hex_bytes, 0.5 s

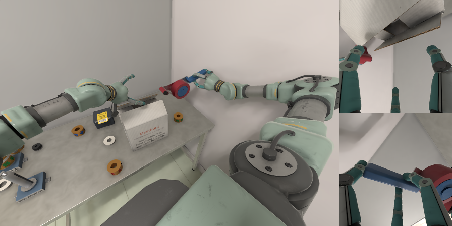R 166 372 712, -59 8 80, -78 21 -59, 65, tips 0 -75 146, 19 17 149, -13 17 147. L -193 369 533, 24 55 80, -90 43 -2, 142, tips 0 82 147, 71 -41 147, -71 -41 147. Base. Head -41 43. Camera 1483, 0 69 73, 100 0 0

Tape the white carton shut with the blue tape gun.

B2C8458547D183B827A5C8008008008008008008008008009A58FC9077E17E17C7000800800800800800800800800800800800800800800
